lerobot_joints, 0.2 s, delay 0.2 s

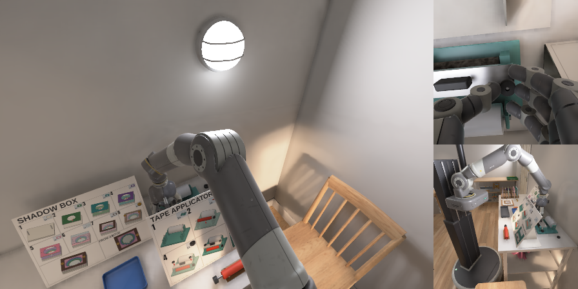R joints -23 58 19 80 -37 54 -74, 585 373 96, 0 0 -100, -33 94 0, 19, tips 0 -19 175, 30 12 176, 0 23 178, -30 12 175. Torso joints 858. Base. Camera 26 155 938, 77 -1 -64, -1 -100 0
{"j1.pos": -23.2, "j2.pos": 57.8, "j3.pos": 19.0, "j4.pos": 79.7, "j5.pos": -36.9, "j6.pos": 54.3, "j7.pos": -74.3, "grip.pos": 13, "thumb_x.pos": 0.0, "thumb_y.pos": -19.5, "thumb_z.pos": 174.7, "index_x.pos": 30.3, "index_y.pos": 12.1, "index_z.pos": 175.5, "middle_x.pos": 0.0, "middle_y.pos": 23.0, "middle_z.pos": 178.2, "ring_x.pos": -30.3, "ring_y.pos": 12.1, "ring_z.pos": 175.5, "t1.pos": 858.3, "forward.pos": 0.0, "left.pos": 0.0, "turn_left.pos": 0.0}

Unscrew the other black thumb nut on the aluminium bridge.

{"j1.pos": -18.0, "j2.pos": 59.8, "j3.pos": 27.8, "j4.pos": 79.7, "j5.pos": -47.6, "j6.pos": 56.8, "j7.pos": -118.6, "grip.pos": 3, "thumb_x.pos": 0.0, "thumb_y.pos": -9.0, "thumb_z.pos": 170.0, "index_x.pos": 30.3, "index_y.pos": 12.9, "index_z.pos": 175.5, "middle_x.pos": 0.0, "middle_y.pos": 11.0, "middle_z.pos": 174.3, "ring_x.pos": -30.3, "ring_y.pos": 12.0, "ring_z.pos": 175.5, "t1.pos": 858.3, "forward.pos": 0.0, "left.pos": 0.0, "turn_left.pos": 0.0}
